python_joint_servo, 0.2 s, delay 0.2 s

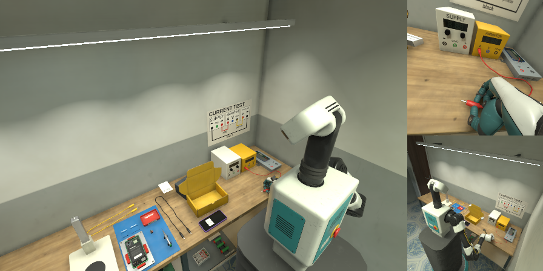R joints -22 39 101 28 -34 46, 368 -403 3, 17 34 -93, 90 -44 0, 0, tips 18 35 106, 19 55 107, 6 44 65, -10 41 57, -21 41 53. Torso joints 426. Base. Camera -181 488 999, 70 -52 -50, -61 -79 -4
arm.servo_j([-0.393, 0.675, 1.760, 0.492, -0.596, 0.800])
arm.gripper.move(0.000)
arm.move_thumb(0.018, 0.035, 0.106)
arm.move_index(0.019, 0.055, 0.107)
arm.move_middle(0.006, 0.044, 0.065)
arm.move_ring(-0.010, 0.041, 0.057)
arm.move_little(-0.021, 0.041, 0.053)
torso.move(0.426)
base.move(0.000, 0.000, 0.000)

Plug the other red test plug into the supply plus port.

arm.servo_j([-0.349, 0.641, 1.832, 0.295, -0.739, 1.054])
arm.move_thumb(0.019, 0.043, 0.102)
arm.move_index(0.020, 0.049, 0.104)
arm.move_middle(0.006, 0.045, 0.062)
arm.move_little(-0.021, 0.041, 0.051)
